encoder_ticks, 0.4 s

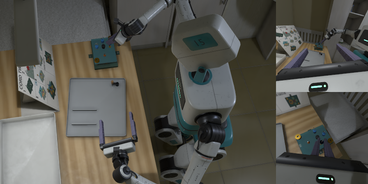R joints 61 90 -66 132 -128 77 78, 434 -444 97, 49 -30 -82, -52 -86 1, 16. L joints 30 45 -14 105 -53 72 -37, 438 108 259, 2 -99 -10, -94 -6 33, 128. Torso joints 308. Base. Camera 491 847 1814, -9 -49 -87, -99 10 5
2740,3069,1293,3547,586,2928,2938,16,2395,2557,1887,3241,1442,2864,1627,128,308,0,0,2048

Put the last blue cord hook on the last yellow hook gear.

2725,3062,1281,3543,562,2915,2952,0,2395,2558,1887,3241,1442,2864,1627,128,308,0,0,2048
